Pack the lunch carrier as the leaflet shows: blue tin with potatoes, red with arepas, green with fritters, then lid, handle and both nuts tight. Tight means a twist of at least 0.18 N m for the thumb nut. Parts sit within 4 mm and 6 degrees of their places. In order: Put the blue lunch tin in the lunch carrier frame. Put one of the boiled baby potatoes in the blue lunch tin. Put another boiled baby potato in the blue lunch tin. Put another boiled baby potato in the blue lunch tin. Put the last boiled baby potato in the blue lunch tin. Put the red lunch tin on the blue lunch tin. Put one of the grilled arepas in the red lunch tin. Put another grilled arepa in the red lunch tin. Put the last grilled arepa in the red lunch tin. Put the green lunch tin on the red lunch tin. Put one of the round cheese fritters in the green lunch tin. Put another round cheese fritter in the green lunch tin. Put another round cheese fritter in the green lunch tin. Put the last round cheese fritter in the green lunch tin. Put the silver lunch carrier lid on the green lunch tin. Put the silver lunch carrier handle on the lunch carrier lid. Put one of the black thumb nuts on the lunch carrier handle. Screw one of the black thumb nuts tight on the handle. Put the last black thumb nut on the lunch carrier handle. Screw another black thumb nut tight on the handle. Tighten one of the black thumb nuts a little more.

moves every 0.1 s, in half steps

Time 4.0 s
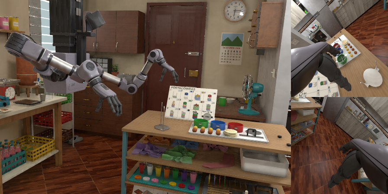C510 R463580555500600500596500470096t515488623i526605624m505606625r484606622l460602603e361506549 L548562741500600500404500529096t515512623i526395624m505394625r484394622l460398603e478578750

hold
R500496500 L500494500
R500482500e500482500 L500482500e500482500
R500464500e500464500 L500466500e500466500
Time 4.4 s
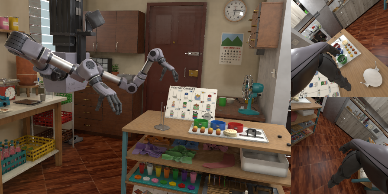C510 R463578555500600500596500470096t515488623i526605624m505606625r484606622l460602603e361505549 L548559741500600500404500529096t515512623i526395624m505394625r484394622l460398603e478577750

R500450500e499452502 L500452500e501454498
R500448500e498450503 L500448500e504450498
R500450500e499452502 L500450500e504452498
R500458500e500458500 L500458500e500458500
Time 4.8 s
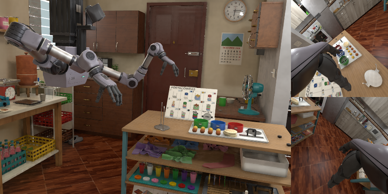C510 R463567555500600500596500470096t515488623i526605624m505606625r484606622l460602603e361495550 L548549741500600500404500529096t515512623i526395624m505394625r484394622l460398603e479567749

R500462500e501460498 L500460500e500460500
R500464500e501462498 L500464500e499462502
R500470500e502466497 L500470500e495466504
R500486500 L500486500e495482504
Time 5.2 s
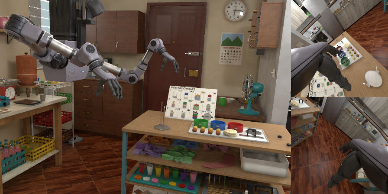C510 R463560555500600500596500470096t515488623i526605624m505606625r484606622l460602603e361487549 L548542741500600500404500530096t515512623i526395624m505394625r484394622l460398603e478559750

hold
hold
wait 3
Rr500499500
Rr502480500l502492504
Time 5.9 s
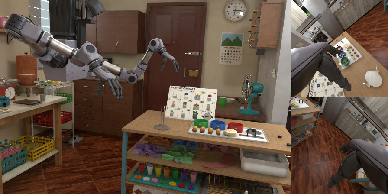C510 R463561555500600500596500470096t515488623i526605624m505606625r484606622l460602603e361486549 L548542741500600500404500529096t515512623i526395624m505394625r484394622l460398603e478558750

Rr504448487l508464505
Rr505439457l512440485
Rr502460448l510448457
Rr500487464l504475455
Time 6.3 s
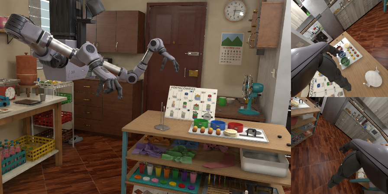C510 R463561555500600500596500470096t515488623i526605624m505606625r489540582l473540587e361486549 L548542741500600500404500529096t515512623i526395624m505394625r484394622l460398603e478558750

Rr500499485l500496475
Rr500500495l500501491
Rl500501496
B501499503
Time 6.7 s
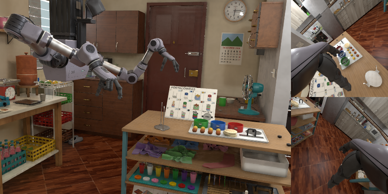C510 R463561555500600500596500470096t515488623i526605624m505606625r489540567l473537560e361486549 L548542741500600500404500529096t515512623i526395624m505394625r484394622l460398603e478558750

B501496508
B502492514
B504489519
B506487525
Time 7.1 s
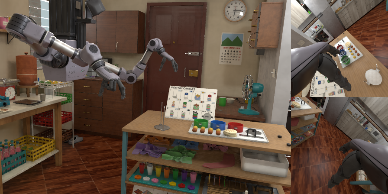C510 R468561555500600500597500474096t515488623i526605624m505606625r489540567l473537559e366486546 L546542744500600500403500526096t515512623i526395624m505394625r484394622l460398603e476558751

B507484531
B507481536
B508478542
B510476546
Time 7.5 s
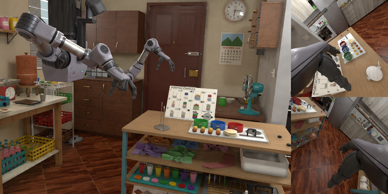C510 R481561557500600500599500484096t515488623i526605624m505606625r489540567l473537559e381486538 L540542753500600500401500516096t515512623i526395624m505394625r484394622l460398603e469558753

B511473552
B512470556
B513468561
B515466565
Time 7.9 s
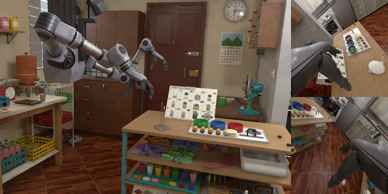C510 R502561563500600500600500500096t515488623i526605624m505606625r489540567l473537559e406486527 L528542766500600500400500500096t515512623i526395624m505394625r484394622l460398603e458558754

B516464569
B516463572
B517461575
B518459579
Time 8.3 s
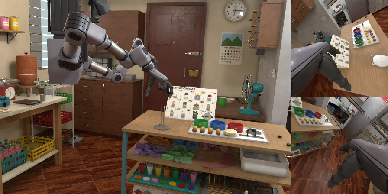C510 R526561575500600500598500521096t515488623i526605624m505606625r489540567l473537559e441486521 L510542779500600500402500479096t515512623i526395624m505394625r484394622l460398603e444558753

B519458582
B519458583
B519456586
B520455588
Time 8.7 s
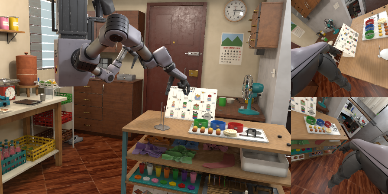C510 R551561595500600500590500544096t515488623i526605624m505606625r489540567l473537559e481486522 L486542789500600500410500456096t515512623i526395624m505394625r484394622l460398603e429558748

B520454589
B521454588
B521454589
B521454590
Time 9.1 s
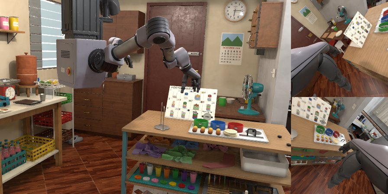C510 R572561623500600499576500565096t515488623i526605624m505606625r489540567l473537559e523486534 L459542793500600500424500435096t515512623i526395624m505394625r484394622l460398603e414558739

B520454589
B520454589
B520455587
B521455588
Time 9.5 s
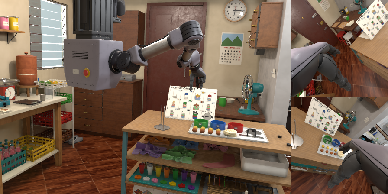C510 R584561655500600500556500583096t515488623i526605624m505606625r489540567l473537559e560486556 L431542791500600500444500417096t515512623i526395624m505394625r484394622l460398603e402558726

B520457584
B518458581
B517460579
B517460577
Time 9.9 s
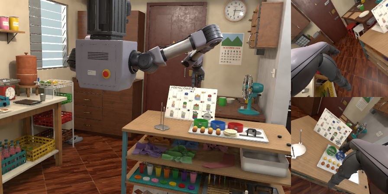C510 R588561686500600500535500594096t515488623i526605624m505606625r489540567l473537559e588486584 L407542782500600500465500406096t515512623i526395624m505394625r484394622l460398603e394558712

B517462574
B516464568
B515466566
B513468561
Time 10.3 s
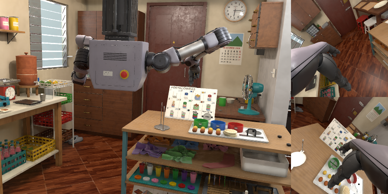C510 R585560714500600500515500599096t515488623i526605624m505606625r489540567l473537559e606486614 L389542770500600500485500401096t515512623i526395624m505394625r484394622l460398603e390558699

B512471556
B511473552
B510476547
B509478543
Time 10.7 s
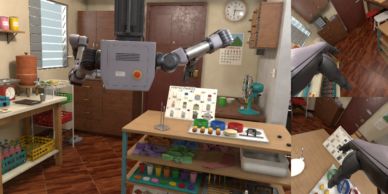C510 R580561733500600500500500600096t515488623i526605624m505606625r489540567l473537559e616486638 L377542758500600500501500400096t515512623i526395624m505394625r484394622l460398603e389558689

B508480537
B506483532
B505486527
B504489521
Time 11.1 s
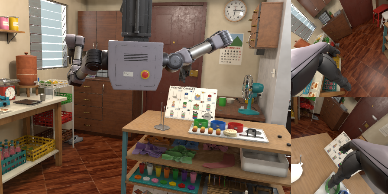C510 R575561745500600500490500599096t515488623i526605624m505606625r489540567l473537559e620486653 L370542750500600500510500401096t515512623i526395624m505394625r484394622l460398603e389558682

B503491516
B502495509
hold
hold
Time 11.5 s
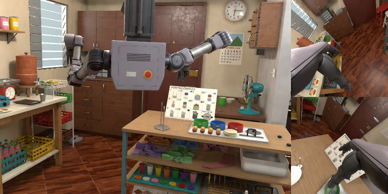C510 R573561749500600500487500599096t515488623i526605624m505606625r489540567l473537559e621486659 L368542748500600500513500401096t515512623i526395624m505394625r484394622l460398603e389558680

hold
hold
hold
R502500501
R511500505501500498500
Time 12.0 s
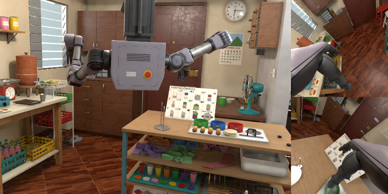C510 R573561749500600500487500599096t515488623i526605624m505606625r489540567l473537559e621486658 L368542748500600500513500401096t515512623i526395624m505394625r484394622l460398603e389558681

R524500511501500496500
R542498517502500494500
R559498524501498491500
R577502526501498491500
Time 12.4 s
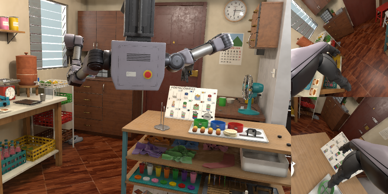C510 R583560752505600501486500599096t515488623i526605624m505606625r489540567l473537559e623490657 L368542748500600500513500401096t515512623i526395624m505394625r484394622l460398603e389558680

R591504526501498488500
R603510522499496487500
R614518518496496488500
R621528508493494488500
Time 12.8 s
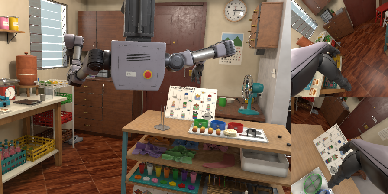C510 R606563756513599500483503599096t515488623i526605624m505606625r489540567l473537559e627500655 L368542748500600500513500401096t515512623i526395624m505394625r484394622l460398603e389558680

R622538499492492490500
R623548490490488493500
R620562481489486495500
R607570471489482498500
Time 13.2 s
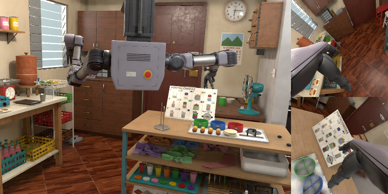C510 R632574753516598494475510596096t515488623i526605624m505606625r489540567l473537559e631514652 L368542748500600500513500401096t515512623i526395624m505394625r484394622l460398603e389558680

R594580462489480502500
R584590458491478506500
R568592457495476507500
R552596453497474508500
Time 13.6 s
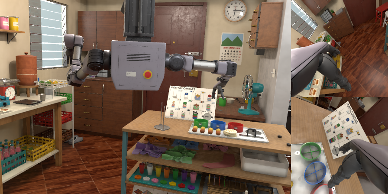C510 R647593744513599491459513590096t515488623i526605624m505606625r489540567l473537559e631530650 L368542748500600500513500401096t515512623i526395624m505394625r484394622l460398603e389558680

R539594454499474509500
R525592457502476511500
R514584461504478512500
R508574464505480511500
